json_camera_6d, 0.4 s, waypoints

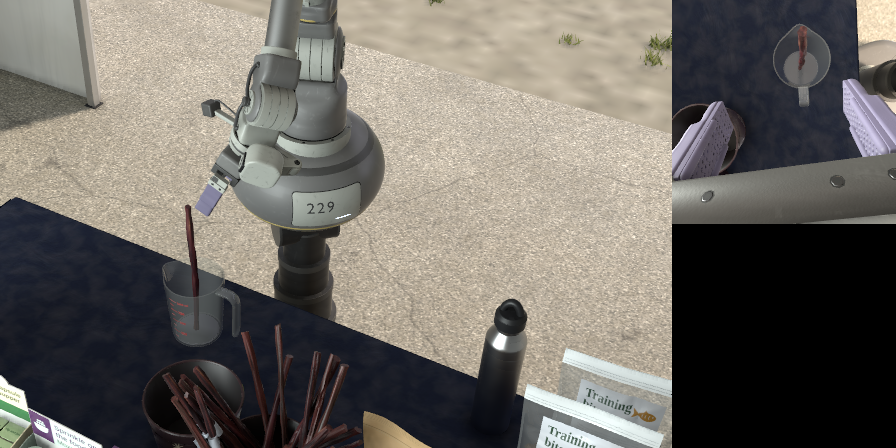R -204 -59 1709, -45 57 68, 38 -57 73, 94. Camera 1429, 4 -78 -62
{"arm": {"position": [-0.204, -0.059, 1.709], "rotation": [-0.807, -0.589, -0.037, 0.382, -0.569, 0.728], "gripper": 0.094}}

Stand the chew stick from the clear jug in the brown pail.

{"arm": {"position": [-0.229, -0.063, 1.733], "rotation": [-0.860, -0.510, -0.030, 0.320, -0.584, 0.746], "gripper": 0.075}}
